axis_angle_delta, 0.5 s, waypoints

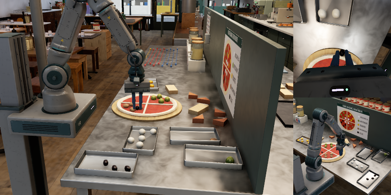R 420 15 85, 1 0 -100, -97 -22 -1, 17. Base. Camera 607 -1195 564, -11 94 -34, 99 12 0

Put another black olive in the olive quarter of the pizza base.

position: -0.9 19.9 -0.1; rotation: 0.25 0.13 0.96 2.5; gripper: 1.4
base: 0.0 0.0 0.0
